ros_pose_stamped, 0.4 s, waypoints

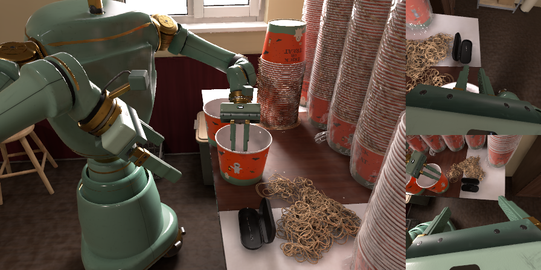R 598 -201 324, 32 59 -74, 88 -47 0, 110. L 553 101 172, 41 -57 -71, -83 -56 -3, 22. Camera 947 -480 632, -58 63 -52, 75 67 -2
right_pose: {position: {x: 0.5976, y: -0.2008, z: 0.3241}, orientation: {x: -0.801, y: -0.479, z: -0.308, w: 0.183}}
right_gripper: {position: 0.1096}
left_pose: {position: {x: 0.5534, y: 0.1007, z: 0.1718}, orientation: {x: 0.815, y: -0.438, z: 0.343, w: 0.165}}
left_gripper: {position: 0.0221}

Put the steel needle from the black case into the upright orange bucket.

right_pose: {position: {x: 0.5981, y: -0.2001, z: 0.3242}, orientation: {x: -0.802, y: -0.480, z: -0.306, w: 0.182}}
right_gripper: {position: 0.1100}
left_pose: {position: {x: 0.6149, y: 0.0619, z: 0.1418}, orientation: {x: 0.856, y: -0.438, z: 0.243, w: 0.125}}
